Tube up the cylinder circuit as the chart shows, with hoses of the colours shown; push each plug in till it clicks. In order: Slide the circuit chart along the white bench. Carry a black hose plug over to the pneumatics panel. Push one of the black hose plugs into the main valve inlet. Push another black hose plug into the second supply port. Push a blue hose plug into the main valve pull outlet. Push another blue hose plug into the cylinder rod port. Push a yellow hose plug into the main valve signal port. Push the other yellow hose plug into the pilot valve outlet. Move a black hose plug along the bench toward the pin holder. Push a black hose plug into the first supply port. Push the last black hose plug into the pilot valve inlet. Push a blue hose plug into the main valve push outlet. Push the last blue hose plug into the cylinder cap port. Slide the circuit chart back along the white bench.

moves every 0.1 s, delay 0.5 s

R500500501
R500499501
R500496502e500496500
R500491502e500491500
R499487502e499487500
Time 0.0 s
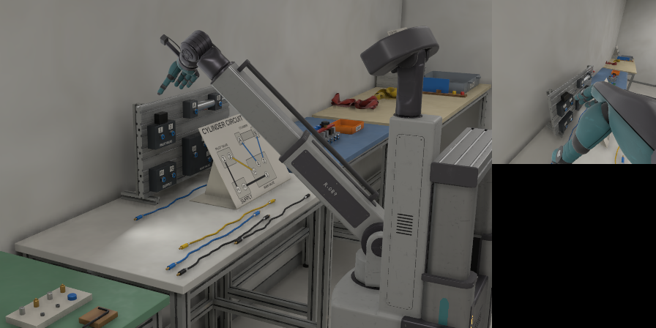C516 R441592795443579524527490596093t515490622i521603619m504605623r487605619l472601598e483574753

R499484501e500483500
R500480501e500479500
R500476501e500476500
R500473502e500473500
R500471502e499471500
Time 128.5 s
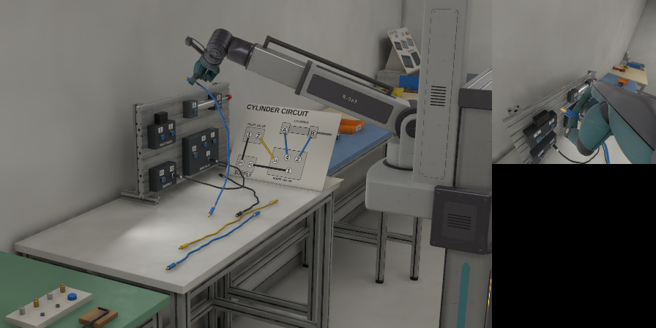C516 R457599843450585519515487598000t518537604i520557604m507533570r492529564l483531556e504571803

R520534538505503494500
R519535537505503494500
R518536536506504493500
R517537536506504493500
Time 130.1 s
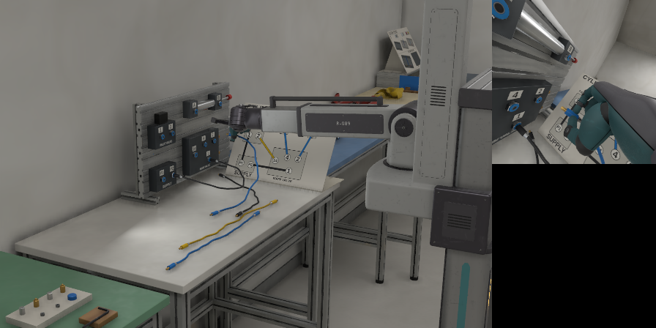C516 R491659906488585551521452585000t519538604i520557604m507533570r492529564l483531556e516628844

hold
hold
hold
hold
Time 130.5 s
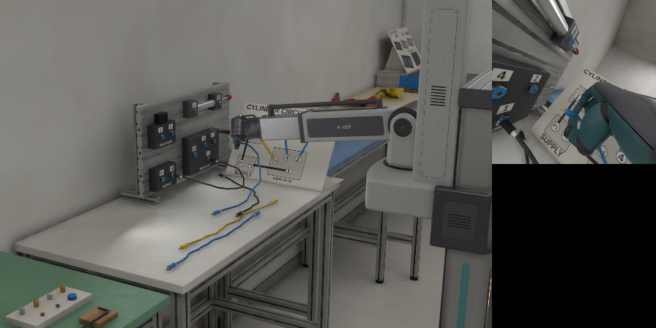C516 R494666913493583555521447582000t519538604i519557605m507533570r492529564l483531556e516636849

hold
hold
hold
hold
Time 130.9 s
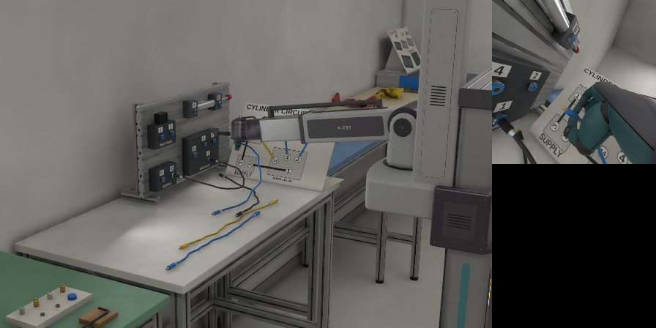C516 R494667914494583555520447582000t519538603i519558605m507533570r492529564l483531556e516636850

hold
hold
hold
hold
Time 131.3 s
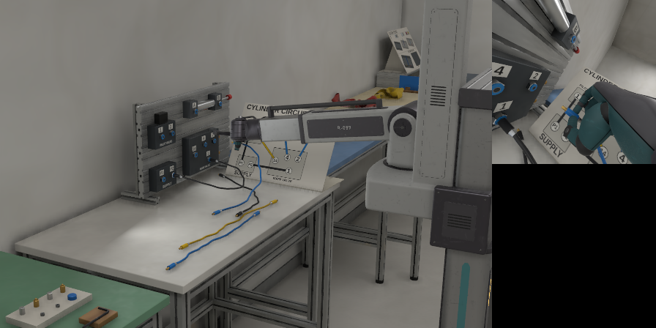C516 R494667913494583555520447582000t519537603i519558605m507533570r492529564l483531556e516636850

hold
hold
hold
Rt499507495i502491495l500500501
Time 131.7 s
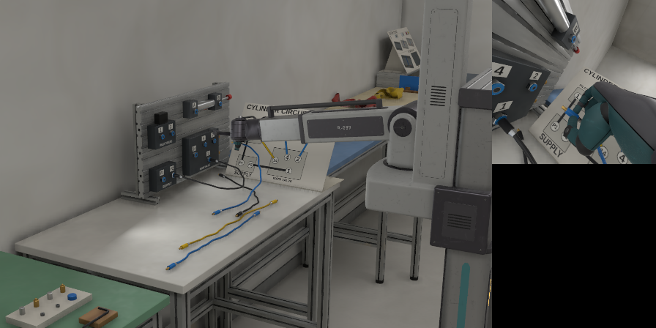C516 R494667913494583555520447582000t519537603i519558605m507533570r492529564l483531556e516636850

hold
hold
hold
hold
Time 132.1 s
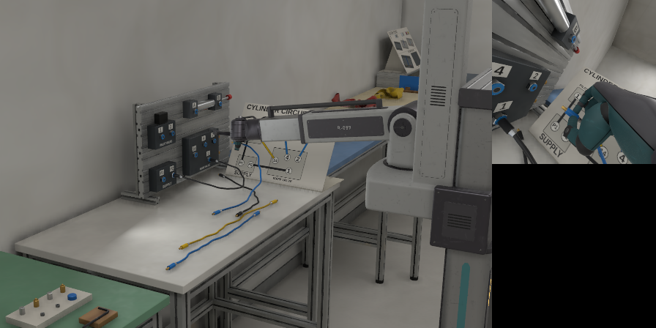C516 R494667913494583555520447582000t519537603i519558605m507533570r492529564l483531556e516636850

hold
hold
hold
hold
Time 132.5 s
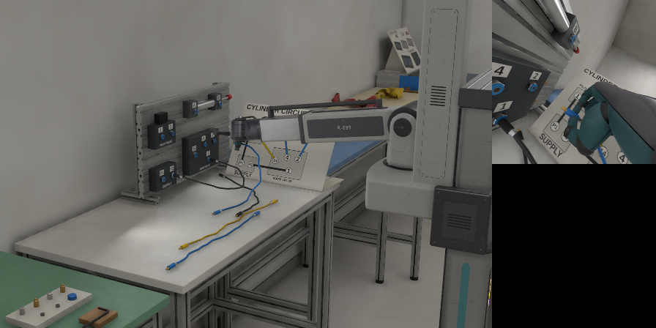C516 R494667913494583555520447582000t519537603i519558605m507533570r492529564l483531556e516636850

hold
hold
hold
hold
hold
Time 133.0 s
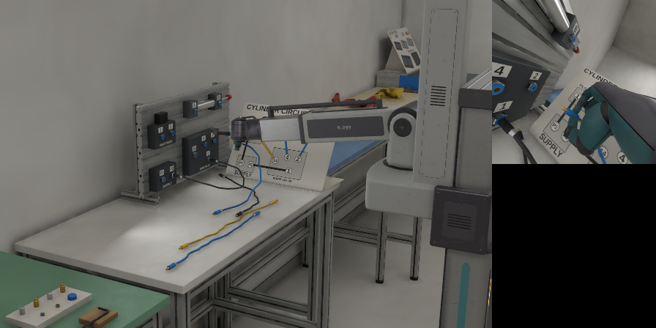C516 R494667913494583555520447582000t519537603i519558605m507533570r492529564l483531556e516636850

hold
hold
hold
hold
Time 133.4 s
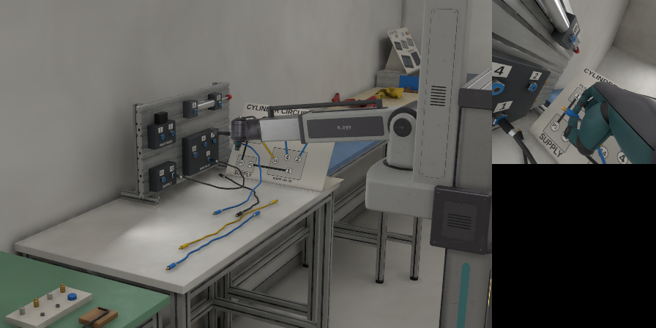C516 R494667913494583555520447582000t519537603i519558605m507533570r492529564l483531556e516636850

hold
hold
hold
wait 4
Rt499506495i501491494
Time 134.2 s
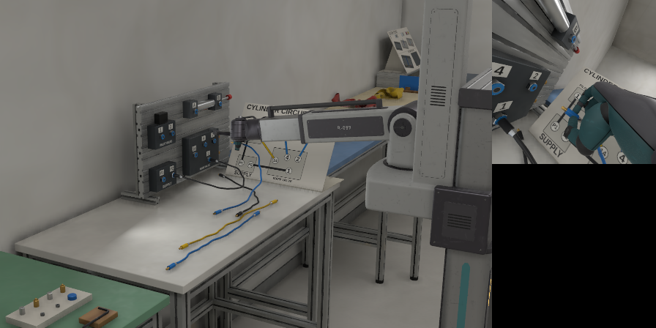C516 R494667913494583555520447582000t519537603i519558605m507533570r492529564l483531556e516636850

hold
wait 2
R494500503498503498500
R488499505496506496500
R484499506495507495500
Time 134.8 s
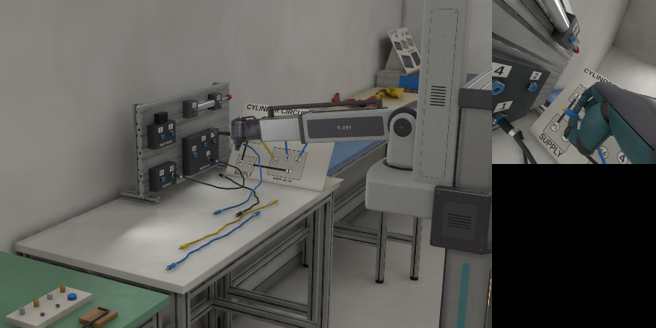C516 R494667913494583555520447582000t518537603i519558605m507533570r492529564l483531556e516636850

R483499507494507494500t499508495i502490494
R484499508495507494500t500510493i503488492
R486499507495507495500t500511492i503487491
R488500506495505496500t501513491i504485490
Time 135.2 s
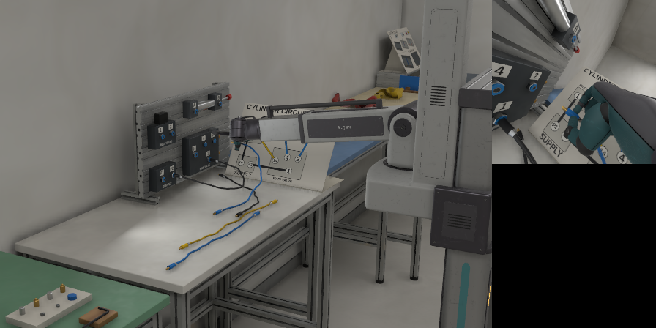C516 R493667914496584554521448583000t518537603i519558604m507533570r492529564l483531556e514636850

R488499505496504496500t501515490i504484489
R489499505t501514490i503485490
R490500505t500509493i502490494l501500500
R494500503t500507494i502492495
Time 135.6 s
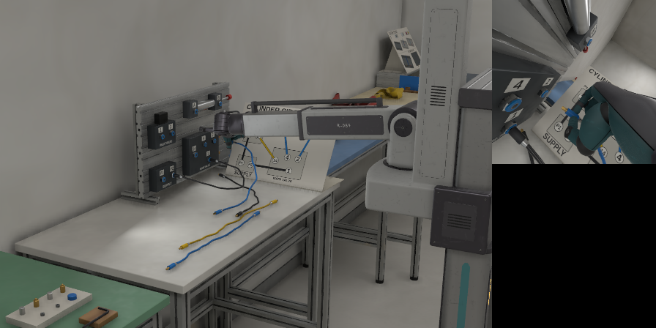C516 R487667916509588547526452584000t518537603i519558604m507533570r492529564l483531556e500633856

Rt500506495i501493496
hold
Rl501500501
hold
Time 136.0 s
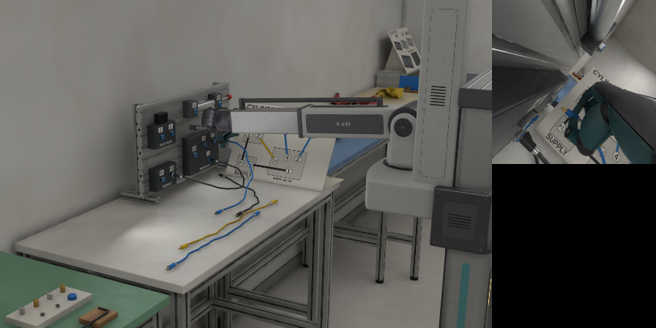C516 R482667918516590542529456585000t518537604i519557604m507533570r492529564l483531556e491631860

hold
hold
hold
hold
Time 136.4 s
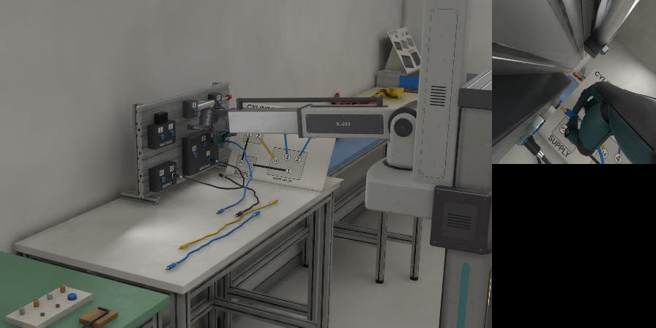C516 R480667919516590542529455585000t518537604i520557604m507533570r492529563l483531556e489631861

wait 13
Rt501507494l500500501
hold
hold
hold
hold
hold
hold
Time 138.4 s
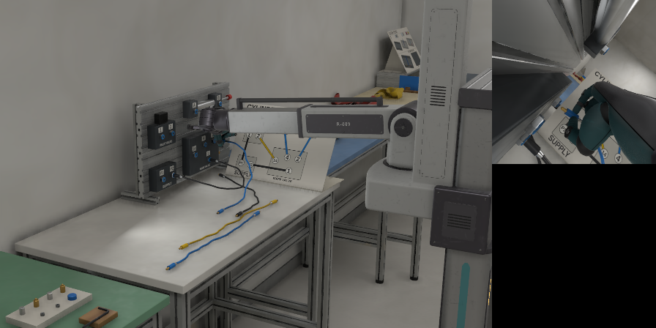C516 R480667919516590542529455585000t518537604i520557604m507533570r492529563l483531556e489631861

hold
hold
hold
hold
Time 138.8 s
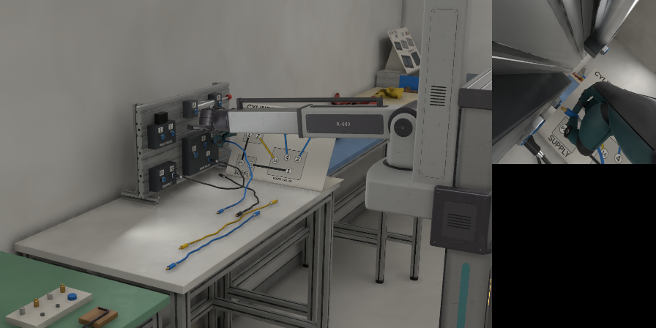C516 R480667919516590542529455585000t518537604i520557604m507533570r492529563l483531556e489631861

hold
hold
hold
hold
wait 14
